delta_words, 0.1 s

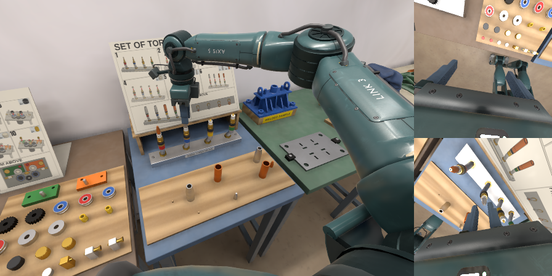R -67 330 482, 0 100 1, 9 -1 100, 22. L -448 247 28, 0 100 0, 91 0 41, 110. Base. Head -24 41. Camera 1314, 0 65 76, 100 0 0

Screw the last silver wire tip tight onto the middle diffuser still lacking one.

R right 22 up 16 near 25 ccw 17 open 6 L right 0 B500500500
